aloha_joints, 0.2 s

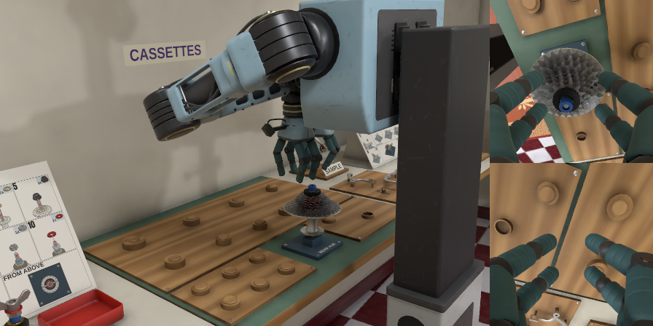R joints 55 74 -80 134 66 -80 43, 339 -242 151, 0 0 -100, 94 33 0, 25, tips 19 -21 131, 19 21 131, -19 21 131, -19 -21 131. L joints 64 14 -89 127 -115 100 96, 251 -21 193, 0 -1 -100, 97 -26 0, 50, tips 19 33 131, 19 -33 131, -19 -33 131, -19 33 131. Torso joints 863. Base. Camera -427 887 530, 66 -71 -27, -74 -67 -4
[1.113, 0.240, -1.561, 2.210, -2.008, 1.748, 1.667, 0.44, 0.019, 0.033, 0.131, 0.019, -0.033, 0.131, -0.019, -0.033, 0.131, -0.019, 0.033, 0.131, 0.965, 1.285, -1.396, 2.343, 1.152, -1.390, 0.742, 0.23, 0.019, -0.021, 0.131, 0.019, 0.021, 0.131, -0.019, 0.021, 0.131, -0.019, -0.021, 0.131, 0.863, 0.000, 0.000, 0.000]

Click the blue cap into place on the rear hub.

[1.125, 0.497, -1.500, 2.347, -1.967, 1.740, 1.541, 0.45, 0.019, 0.033, 0.131, 0.019, -0.033, 0.132, -0.019, -0.033, 0.131, -0.019, 0.033, 0.131, 0.963, 1.286, -1.398, 2.342, 1.149, -1.387, 0.741, 0.23, 0.018, -0.022, 0.131, 0.019, 0.021, 0.132, -0.019, 0.022, 0.131, -0.019, -0.022, 0.131, 0.864, 0.000, 0.000, 0.000]
